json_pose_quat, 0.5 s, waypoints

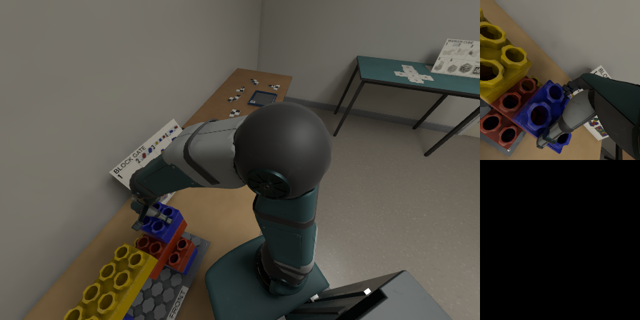R 355 300 279, -14 -17 -98, 68 70 -21, 96, tips 15 -12 123, 21 105 124, 4 107 125. Base. Camera 11 141 856, 60 -27 -75, -41 -91 0
{"arm": {"position": [0.355, 0.300, 0.279], "rotation": [0.032, -0.373, -0.921, 0.103], "gripper": 0.096, "thumb": [0.015, -0.012, 0.123], "index": [0.021, 0.105, 0.124], "middle": [0.004, 0.107, 0.125]}, "base": [0.000, 0.000, 0.000]}

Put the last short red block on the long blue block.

{"arm": {"position": [0.354, 0.304, 0.320], "rotation": [0.037, -0.381, -0.919, 0.099], "thumb": [0.015, -0.013, 0.124], "middle": [0.004, 0.107, 0.126]}}
